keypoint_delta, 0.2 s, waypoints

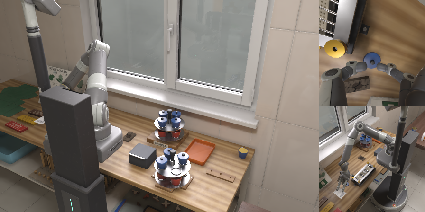R -615 1059 1687, -15 99 2, -97 -15 20, 23, tips 0 -24 158, 30 137 143, 0 22 160, -30 138 142. Base. Camera 1098, 0 48 88, 100 0 0

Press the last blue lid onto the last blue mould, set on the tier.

R501508489505500491496499494t500500500i500484515m500500500r500480519 B500500500
